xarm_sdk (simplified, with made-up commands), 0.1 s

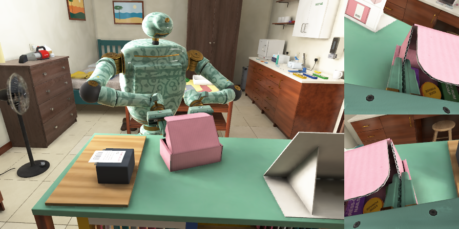R 548 -94 918, 93 -5 -35, -6 -100 -2, 2. L 552 107 917, 93 -1 -36, -1 -100 2, 2. Base. Camera 1306 -354 1325, -87 33 -37, 35 94 1
right.set_servo_cartesian([547.5, -93.8, 918.0, -176.2, -69.3, -7.2])
right.set_gripper_position(19)
left.set_servo_cartesian([551.8, 107.0, 917.2, 176.7, -69.1, 2.8])
left.set_gripper_position(18)
base.move(0.0, 0.0, 0.0)

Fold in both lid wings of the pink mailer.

right.set_servo_cartesian([542.8, -94.6, 901.3, -173.4, -78.3, -10.4])
right.set_gripper_position(34)
left.set_servo_cartesian([546.4, 106.8, 900.4, 172.4, -78.2, 6.8])
left.set_gripper_position(32)
base.move(0.0, -0.2, 0.0)
